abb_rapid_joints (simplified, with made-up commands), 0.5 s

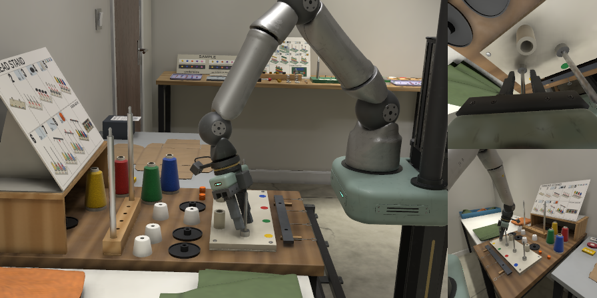R joints -24 39 8 108 18 46 44, 400 289 852, -32 17 -93, -47 -88 0, 32. Torso joints 518. Camera 442 1478 1353, 1 -96 -27, -100 -1 2
MoveAbsJ [-24.4,39.1,7.5,107.7,18.3,46.1,44.4], v10, fine, tool0;
g_MoveTo 32.4;
Set_torso [517.5];

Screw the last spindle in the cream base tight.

MoveAbsJ [-25.6,43.5,9.1,102.5,9.0,51.1,32.6], v50, fine, tool0;
